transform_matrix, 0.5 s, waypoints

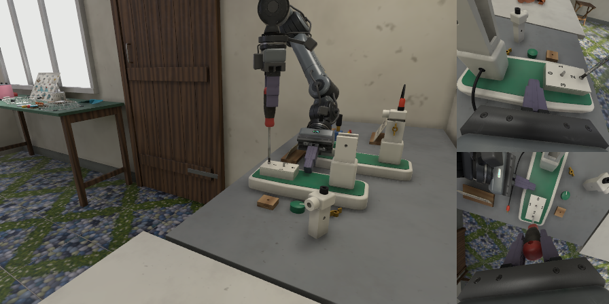R 279 21 1031, 0 0 -100, 48 -88 0, 32. L 377 61 852, 3 -83 -56, -100 -3 -1, 0. Base. Camera 530 -627 1127, -48 82 -32, 87 50 -2
right matrix: 0.879 0.477 -0.003 0.279 0.477 -0.879 0.002 0.021 -0.002 -0.003 -1.000 1.031; gripper: 0.032
left matrix: 0.011 -0.999 0.031 0.377 -0.558 -0.032 -0.830 0.061 0.830 -0.008 -0.558 0.852; gripper: 0.000
base: 0.000 0.000 0.000

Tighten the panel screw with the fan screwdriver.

right matrix: 0.872 -0.490 -0.002 0.278 -0.490 -0.872 0.001 0.019 -0.002 0.000 -1.000 1.030; gripper: 0.023
left matrix: 0.014 -0.999 0.030 0.374 -0.566 -0.033 -0.824 0.062 0.825 -0.005 -0.566 0.848
base: 0.000 0.000 0.001
